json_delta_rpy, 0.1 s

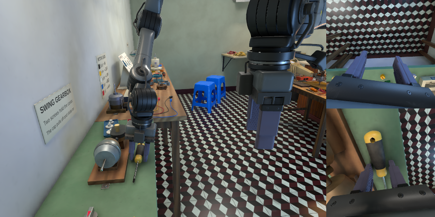R 345 -104 20, 12 -10 -99, -75 64 -16, 38. L 280 260 226, 0 0 -100, 75 67 0, 62. Base. Camera 626 417 409, -57 -75 -35, -78 62 -4

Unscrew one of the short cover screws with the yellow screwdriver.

{"right": {"position": {"x": 0.3, "y": -0.4, "z": -0.8}, "rotation": {"roll": 2.0, "pitch": 2.0, "yaw": 0.0}}}
